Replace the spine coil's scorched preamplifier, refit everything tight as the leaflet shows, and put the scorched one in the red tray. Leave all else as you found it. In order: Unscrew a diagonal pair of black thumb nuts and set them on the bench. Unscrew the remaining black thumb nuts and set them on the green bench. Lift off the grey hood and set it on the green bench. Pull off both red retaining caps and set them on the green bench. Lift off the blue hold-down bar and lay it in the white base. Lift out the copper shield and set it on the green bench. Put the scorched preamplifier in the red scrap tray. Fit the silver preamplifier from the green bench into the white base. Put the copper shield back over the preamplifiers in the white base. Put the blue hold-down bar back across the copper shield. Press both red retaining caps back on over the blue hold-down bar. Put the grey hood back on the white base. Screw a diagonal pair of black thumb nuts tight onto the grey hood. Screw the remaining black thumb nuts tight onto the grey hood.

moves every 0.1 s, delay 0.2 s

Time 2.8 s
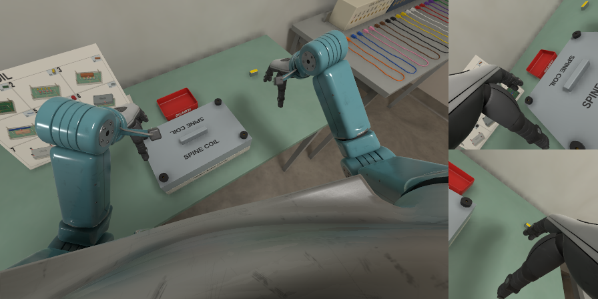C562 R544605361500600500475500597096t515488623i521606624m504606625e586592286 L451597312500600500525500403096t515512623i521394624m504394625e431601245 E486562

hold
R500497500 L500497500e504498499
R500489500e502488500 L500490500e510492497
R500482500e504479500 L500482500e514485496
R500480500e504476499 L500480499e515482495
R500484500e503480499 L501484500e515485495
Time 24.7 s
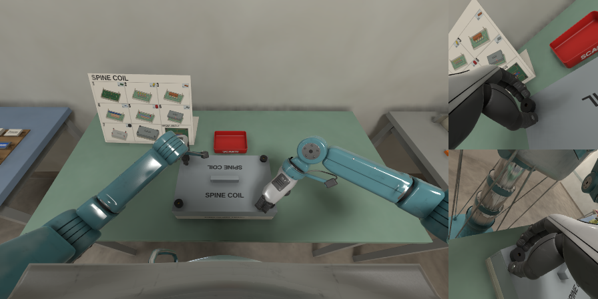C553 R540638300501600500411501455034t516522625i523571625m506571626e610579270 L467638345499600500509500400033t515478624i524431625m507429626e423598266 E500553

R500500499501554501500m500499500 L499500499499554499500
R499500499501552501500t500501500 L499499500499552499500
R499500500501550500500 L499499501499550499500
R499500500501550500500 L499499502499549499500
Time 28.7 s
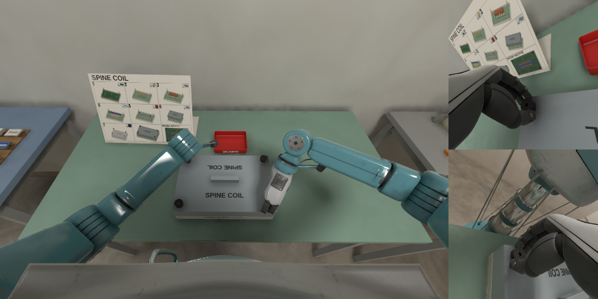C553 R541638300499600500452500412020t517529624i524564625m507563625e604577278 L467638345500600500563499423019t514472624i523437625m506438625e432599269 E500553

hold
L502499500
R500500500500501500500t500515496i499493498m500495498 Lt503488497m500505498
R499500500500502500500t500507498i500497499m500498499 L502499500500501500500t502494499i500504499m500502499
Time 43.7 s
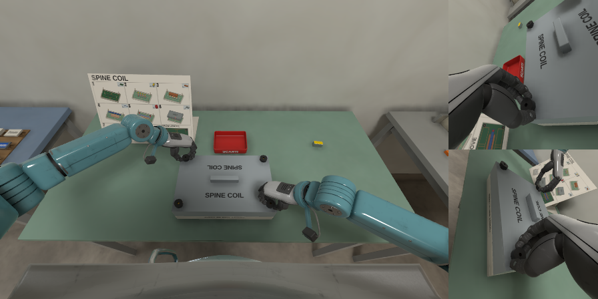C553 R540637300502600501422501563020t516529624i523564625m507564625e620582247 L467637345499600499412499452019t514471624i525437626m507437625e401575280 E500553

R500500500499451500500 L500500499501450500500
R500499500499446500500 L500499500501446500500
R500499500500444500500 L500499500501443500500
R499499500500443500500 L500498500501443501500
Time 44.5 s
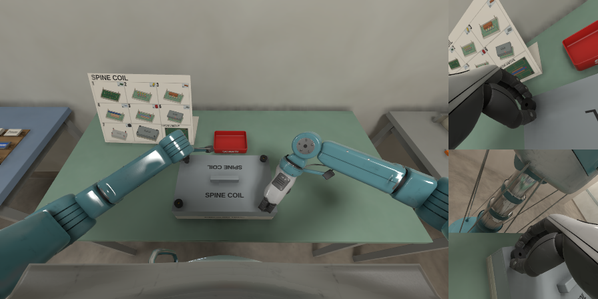C553 R540637300500600501436500423020t516530624i523564625m506563626e607577276 L467637344500600500547500412019t515471624i525437626m507437626e423594273 E500553

Rt499514496m501492497 L500500499500495501500
Rt498510497i500496498m501494497
L500500500t503486496i498509497
R499499500500502499500 L500499500500503500500
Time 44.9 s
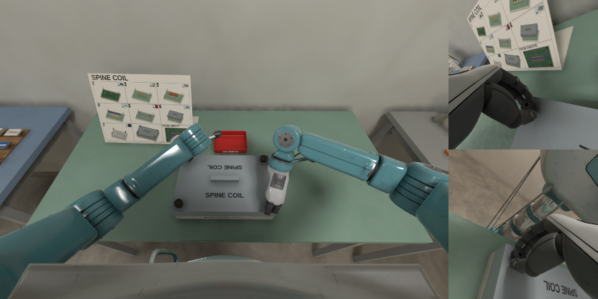C553 R541636300500600500467500405020t516529624i523564625m506564626e600576283 L467636344500600501576500435019t516471624i525437626m507437626e434594276 E500553

R499498500500510499500i499497499 L500498500500511500500
R500497500500518500500 L500497500499518500500
R500495499500521501500 L500495499499521500500
R501492500500521500500 L499492499500520500500
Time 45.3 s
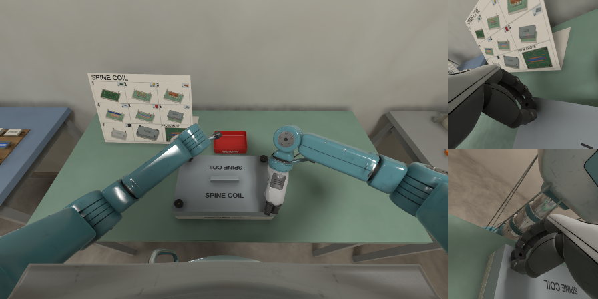C553 R540636300501600500465501406020t514529624i524564624m507564625e600576282 L467636344500600500574501432019t517472624i524437626m507438625e432594276 E500553

R502488500500520500500t501511497m499494498 L494488498500516500500
R504485500500523500500 L487487497500516500500
R508490499500534501500 L476491495500523499500t500485496m499506497e455487489
R511495499500544501500t502511497 L468497493499529500500
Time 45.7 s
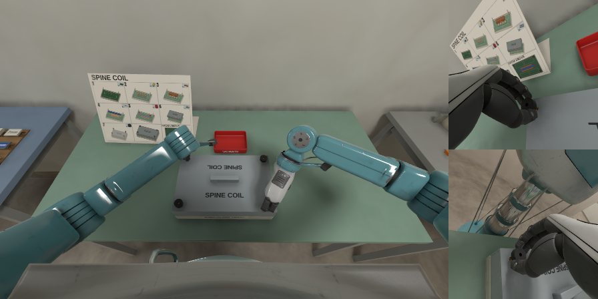C553 R541633300501600500436501423020t514529624i524564625m507564625e607576277 L466633344499600500549500413019t517472624i524437626m507438625e423593274 E500553

R512498499500549500500t502512496i499496499m500492497 L467504492499529500500
R512500500500551500500t502514496i499495499 L473514494500524499500
R513501500500552500500t501515496i499494499m500491497 L483528496500515499500
R513501499501551501500 L492539498500507500500
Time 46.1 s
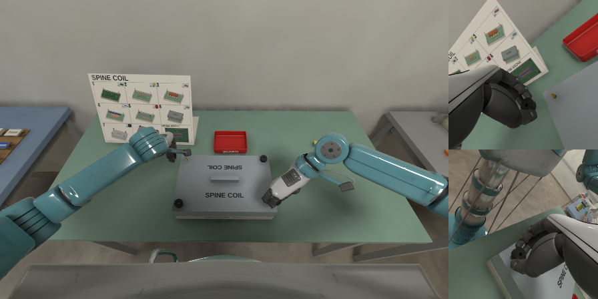C553 R545630300501600500404501471020t515529624i524565625m506564625e620572264 L454631342499600500514500401019t516472624i524437626m506438625e404587268 E500553

R512501499501550501500 L498545499500503500500
R511502499500549501500 L499545500
R511503499500550500500 L500537500
R512504500501551500500 L500526500
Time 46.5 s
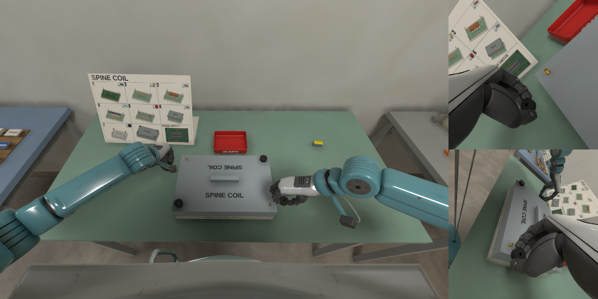C553 R550630299501600500410501543020t515530624i523565625m506564625e629568250 L450646340499600500499500400019t516472624i524437626m506438625e400588262 E500553

R512505500501551500500 L500516500
R512509500501548499500 L500511500
R509521500500538499500
R506533500500526499500
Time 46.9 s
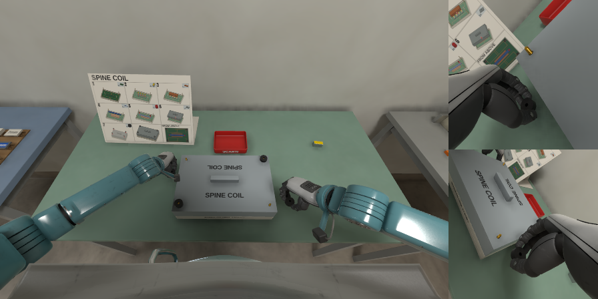C553 R555632299500600500461500592020t515530624i523565625m506564626e626575238 L450658340499600500499500400019t516472624i524437626m506438625e404592261 E500553

R504545500500513499500
R502550500e485515492
R500543499e489511496 Lt500485496m501505498
R500530499e491508497 L500501500
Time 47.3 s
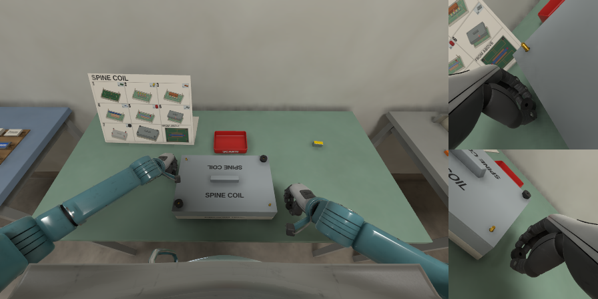C553 R557641299500600500499500600020t515530624i523565625m506564626e617588231 L450659340500600500499500400019t516472624i524437625m506438625e405592261 E500553

R500519500e494505498
R500512500t499509498i500496499m500493498
hold
Rm500493497
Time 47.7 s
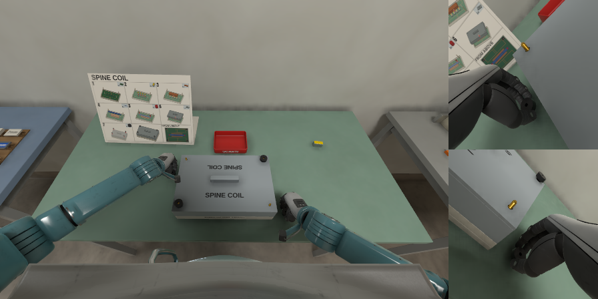C553 R558658299500600500500500600020t515530624i523565625m506564626e613591230 L450659340499600500499500400019t515471624i524437625m507437625e405592261 E500553

Rt500510497
hold
Ri499497499 Lt501486496
Rt500505499i499499500m500497499 Lt501493498i499504499m500503499
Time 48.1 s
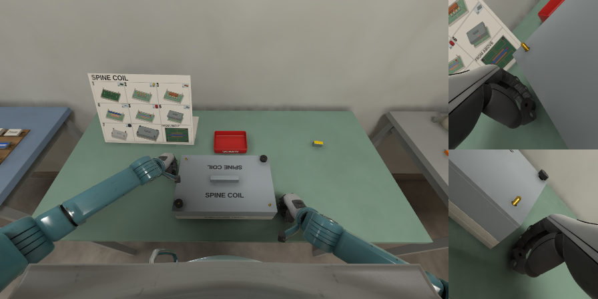C553 R557659299500600500500500600020t515529624i524564625m506564625e612591229 L450659340499600500499500400019t515471624i524437625m507437625e405592261 E500553

Rt500500501i500501500m500500501 Lt500501500i500499500m500499500
Rt500499500m500501500
Rt500499500i500502500m500502500 Lt500501500i500498500m500498500
R500501500t500498499i500502500m500502499 L500500500t500502500i500498500m500498500
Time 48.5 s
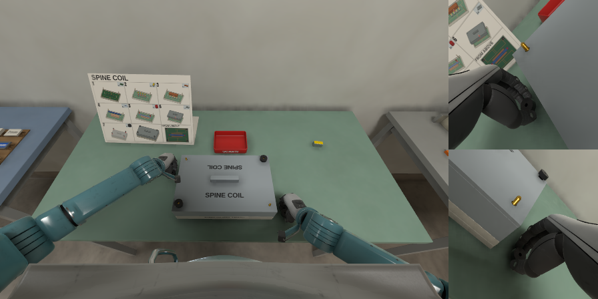C553 R558659299500600500500500600022t515528625i524565625m506564626e612591229 L450659340499600500499500400021t515472624i524436626m507436625e405592261 E500553

Rt500497500i500503500m500503500 Lt500503500i500497500m500497500
Rt500494500i500505500m500506500 Lt500506500i500493500m500493500
Rt500496500 Lt500504500
hold
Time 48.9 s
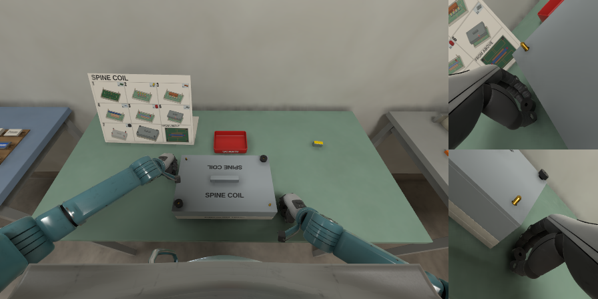C553 R558659299500600500500500600027t515526624i524567625m506567625e612591229 L450659340499600500499500400026t515475624i524434626m507434625e405592261 E500553

hold
R500491501500501500500 L500490500t501500500e495495503
R499478503500502500500 L500474500e489490504
R496466510500506500500 L500459500
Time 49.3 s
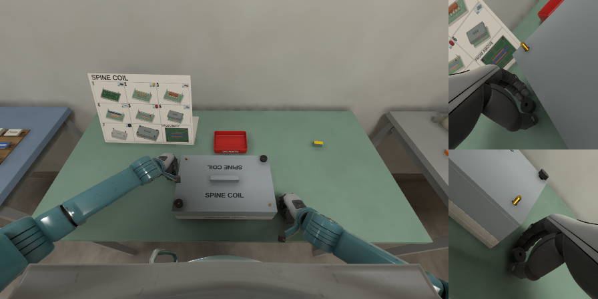C553 R558659299500600500500500600035t515522624i524571625m506572626e612591229 L450659340499600500499500400035t514478624i524428626m507428625e405592261 E500553

R492459519500511500500 L501450499500501500500
R489459528500515500500 L502453496499510500500
R488463534500518499500 L504465490499521500500
R486471538500521499500e458521539 L506480484499533500500
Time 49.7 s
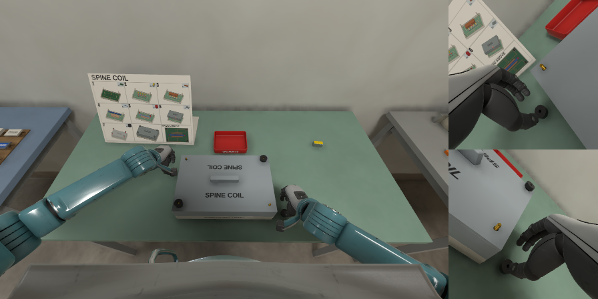C553 R556647303500600500509500600035t515522624i524572625m506572626e611593233 L450644340499600501499501400035t515478624i524428626m507428625e399587263 E500553

R484478541500523500500 L509490478499543500500
R483486543500524500500 L510494476499547499500
R483491544500525500500 L510495476499548499500
R483494543500524499500 L509496477499549499500
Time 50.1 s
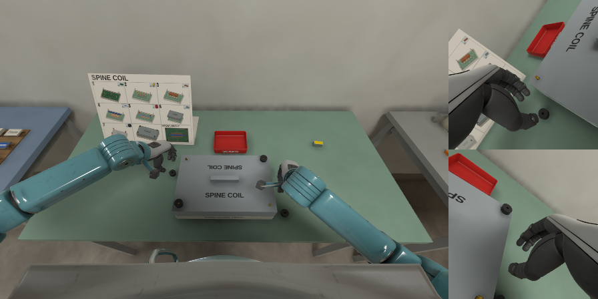C553 R550634319500600500538500593035t515522624i524572625m506572626e594601248 L452634334499600500456499410035t515478624i524428626m507428625e389577263 E500553

R484495541501522499500 L509496477499549499500
R487496534501518500500 L510496477499549499500
R491497524501514500500 L511496476499549499500
R495499513501508500500 L511496476499549499500
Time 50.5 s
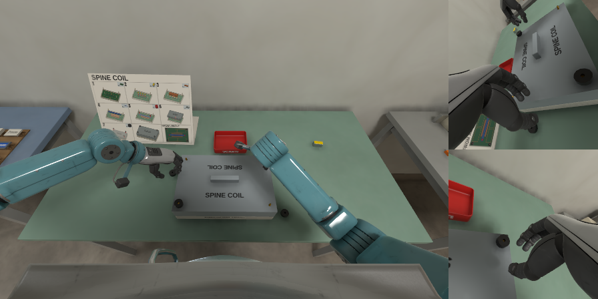C553 R543631337501600499567500574035t515522624i524572625m506572626e573601264 L456631324499600500409499459035t515478624i524428626m507428625e385569266 E500553

R498500505 L511497476499549499500
L511499476499549500500
L510500476499549500500
L510501477499548500500
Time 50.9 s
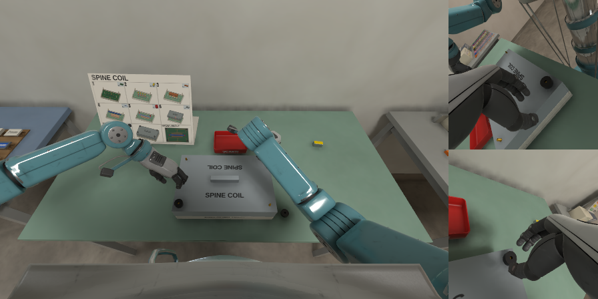C553 R540630343500600500577500564035t515522624i524572625m506572626e565599271 L461630314500600500404500528035t515478624i524428626m507428625e391569273 E500553

L510501478499546500500e527501523
L508502482500539501500
L506501487500528501500
L504501492499516500500
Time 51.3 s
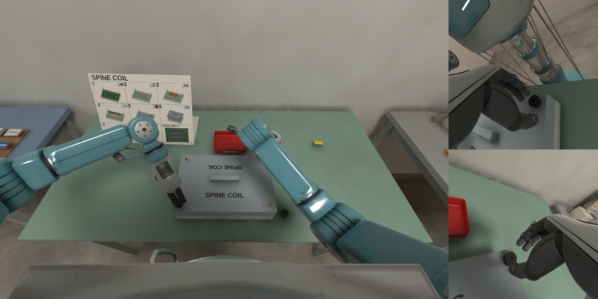C553 R540630343500600500576499565035t515522624i524572625m506572626e565599270 L465630304500600500444500583035t515478624i524428626m507428625e401571282 E500553

L501500497499507500500
L500501499
hold
hold
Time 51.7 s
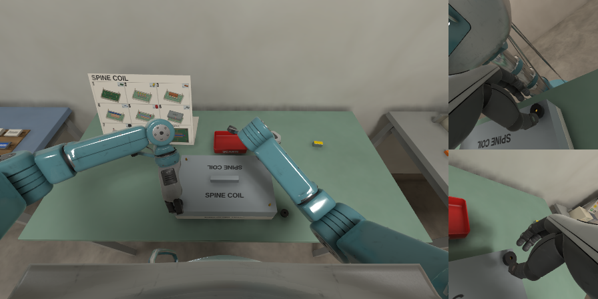C553 R540630343500600500576500565035t515522624i524572625m506572626e565599270 L467630300500600500469500595035t515478624i524428626m507428625e406571286 E500553

R501509501e503500501 L500509501
R501518501 L501518502
R501520501 L501519502
R500515500 L500514501
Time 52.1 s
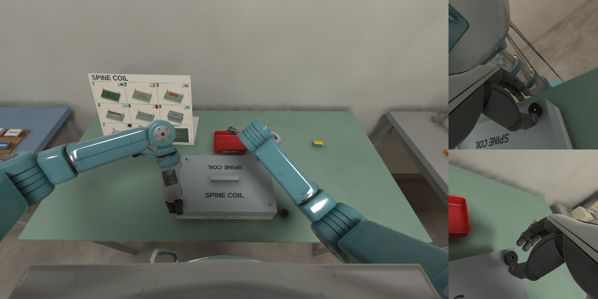C553 R541633344501600500576499565035t515522624i524572625m506572626e565599270 L467633300500600500469500595035t515478624i524428626m507428625e406572286 E500553

L499508500
hold
R500500500
hold
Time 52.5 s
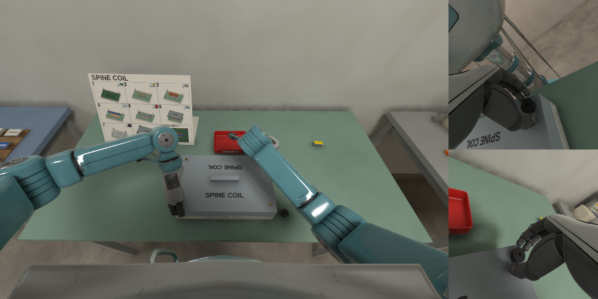C553 R541638344500600500576499565035t515522624i524572625m506572626e566599269 L467638301500600500469500595035t515478624i524428626m507428625e408574285 E500553

L500500500
Rt501506500i500495500m500494500 Lt500496500i500506500m499505500
R499500500 L501500500500499500500
R499501500499499500500i500495500m500494500 L501500500500498500500t500496500i500506500m500505500
R500500500499498500500t500504500i500495500m500494500 L500500500500498500500t500497500i500506500m500505500
R500500500500498500500t500504500i500495500m500494500 L499500500501498500500t500497500i500506500m500505500
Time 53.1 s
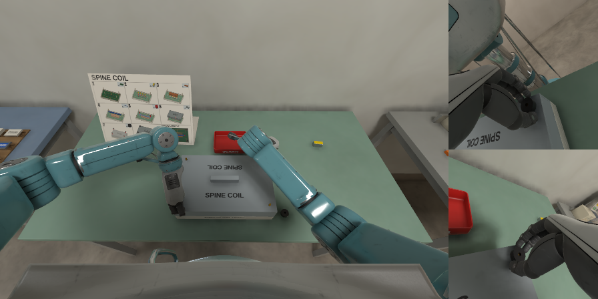C553 R541638344500600500576500565026t515527624i524567625m506567626e565600269 L467638301500600500468500595028t515475624i524433626m506432625e408574285 E500553

R500500500500497500500t500499500i500495500m500500499 L500500500501497500500t500497500i499506500m500505500
R500500500500495500500t500503499i500499499m500497498 L500500501500495500500t500501500i499502499m500501499
R500500500500492500500t500510497i499496498m500494497 L500500501500492500500t500494499i499504499m500503499
R500500500500480500500t501515496i499494498m500492497 L500500501500480500500t501488497i499507497m500505497
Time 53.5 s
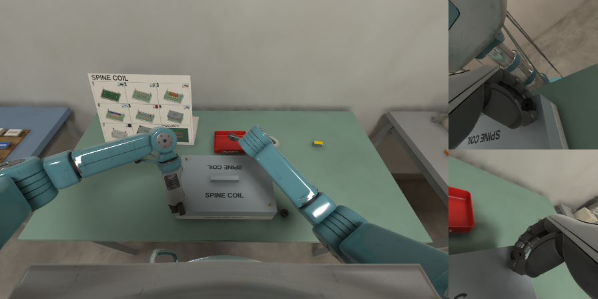C553 R541638344500600500574500567022t515527625i524564626m506564626e566600269 L467638301499600500465499594022t515473624i525437626m506436626e407574285 E500553

R500500500500462500500 L501500501500462500500t501485496i498510497m500508497
R500500500500449501500e553494491 L501500500501449499500e465498470
R500500500500444501500t500515496i499493498m499493498 L500500500501444499500t502486496i498510497m499508497
R499500500500444501500 L500500500500444500500m499507498
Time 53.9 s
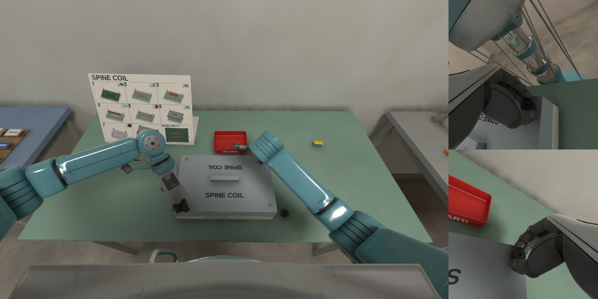C553 R541638344501600500542500591020t516528624i524564625m507563625e575600266 L467638301499600500431499572019t515472624i524437626m507437625e402575280 E500553

R499500500500445501500 L500500501500445500500t502485496
R500500500499446500500m500492497 L501500500500447499500e480502464
R500500500499448500500 L501499500501449499500e490515458
R500501500499449501500 L500500500500449499500e499524457
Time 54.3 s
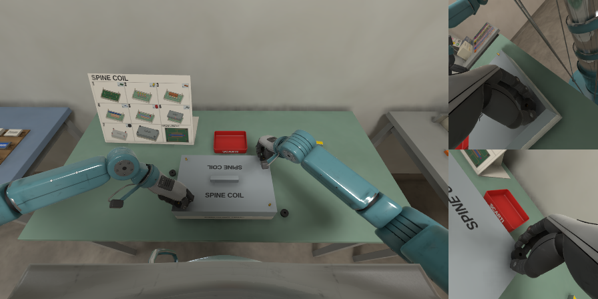C553 R541638344501600500463500593020t515529624i524563625m506564625e596593266 L467638301499600500400499501019t515472624i524438625m506438625e388573266 E500553

R500500500499450501500 L501500500500449500500
R501500500499451501500 L501500500500450500500
R500500500499449501500 L501500500501448500500
R500500500500445501500 L501499500501445500500
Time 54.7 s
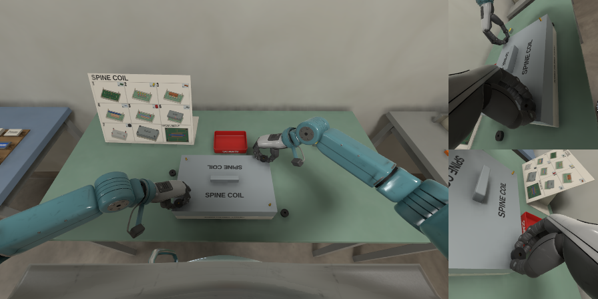C553 R541638344501600500411501545020t515529624i524563625m506563625e603581275 L467638301499600500425499434019t514472624i524438625m506438625e387581249 E500553

R500500500500443500500 L501499500500443500500
R499500500500446500500 L501499500500445500500
R499500500499464500500 L501499500500463501500
R499499499499485499500 L501499499500485501500
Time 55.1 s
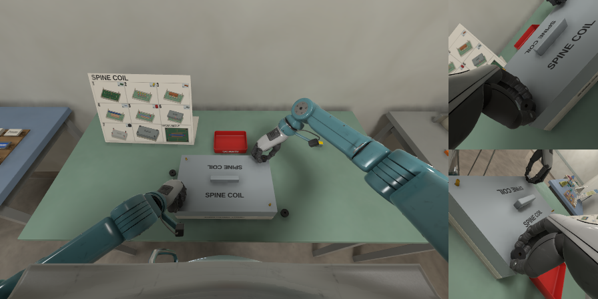C553 R541638344500600500405500469020t516529624i524563625m506563625e590576289 L467638301501600500493500400019t514472624i524438625m506438625e402597235 E500553

hold
R500500499500499499500 Lt504487497i498508498m500506498
Lt504490497i498507498m500505498
R500500500500500500500
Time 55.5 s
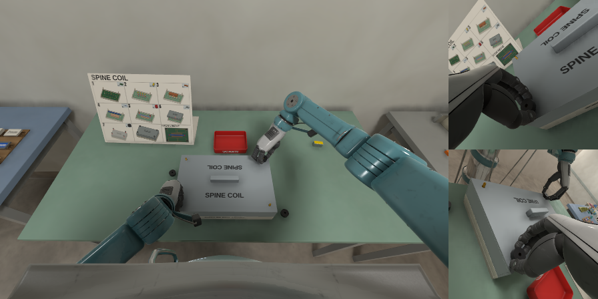C553 R541638344500600500414500449020t516528624i524563625m506563625e580571295 L467638301500600501516501401019t514472624i524438625m506438625e414603231 E500553

Lt503489497
Lt503487496i499508497m500506497
R500500499500501500500t500509498i499496499m500496499 Lt502493499i499505499m500503499
R500500499500503500500t500501500i500499500m500499500 L501499499500502500500t500499500i500501500m500501500
R500500500500505500500t500499500i500501500m500501500 L501499499500506500500t500501500i500499500m500499500
